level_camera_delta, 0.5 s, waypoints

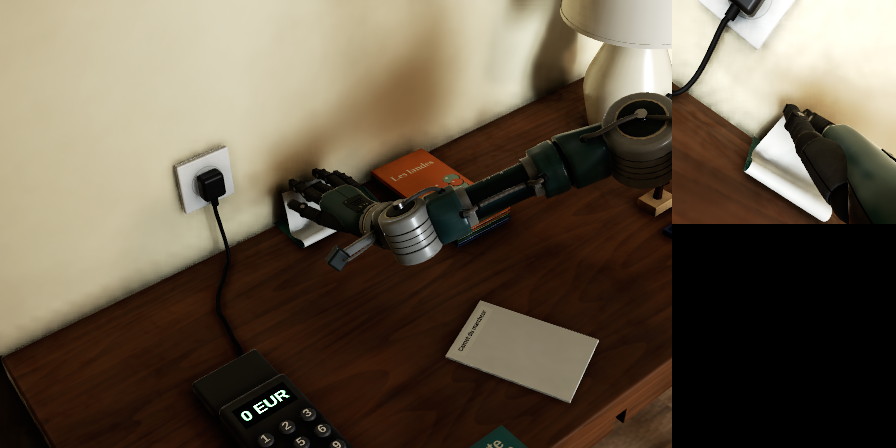R -59 848 1043, -28 87 40, -50 -48 72, 13, tips 55 104 74, 27 144 97, 4 120 123, -18 144 97, -40 123 85. Camera 1758, -3 62 78, 100 6 0

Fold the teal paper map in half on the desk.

R498526503498500498500t500500500i500500500m500500500r500500500
